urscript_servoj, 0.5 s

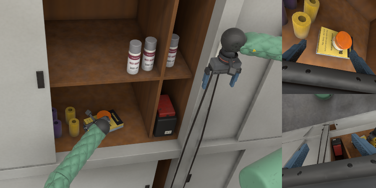R joints 137 30 -94 107 -46 97 -101, 545 6 694, 0 0 -100, 0 100 0, 110. L joints 54 62 -62 104 36 -53 -108, 896 434 154, 76 2 -65, 24 -94 26, 110. Torso joints 886. Camera -375 634 1548, 70 -24 -67, -23 -97 11
servoj([2.3903, 0.5152, -1.6357, 1.8620, -0.7959, 1.6879, -1.7695]) # right
rq_move(0) # right
servoj([0.9423, 1.0814, -1.0848, 1.8083, 0.6239, -0.9185, -1.8888]) # left
rq_move(0) # left
set_torso([0.886])

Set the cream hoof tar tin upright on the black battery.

servoj([2.3909, 0.5138, -1.6353, 1.8628, -0.7951, 1.6869, -1.7677]) # right
servoj([1.0151, 0.9818, -1.2088, 1.7494, 0.5275, -0.8905, -2.0947]) # left
